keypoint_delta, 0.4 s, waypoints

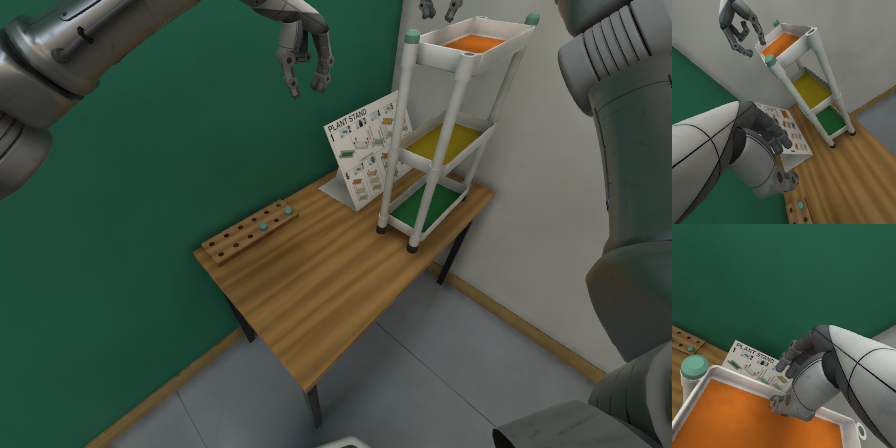R 213 110 725, 0 100 -1, -60 1 80, 34, tips 14 26 134, 26 76 135, 6 76 135, -11 44 71. L -50 185 522, 0 100 0, -68 0 -73, 34, tips 14 -25 134, 25 -76 136, 7 -76 135, -11 -43 71. Base. Head -15 45. Camera 675, 0 71 70, 100 0 0

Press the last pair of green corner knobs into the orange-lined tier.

R338528485517474438532502432t500500500i500500500m500500500r500500500 L441630534500501494498501507t500500500m500499500r500500499 B500500500
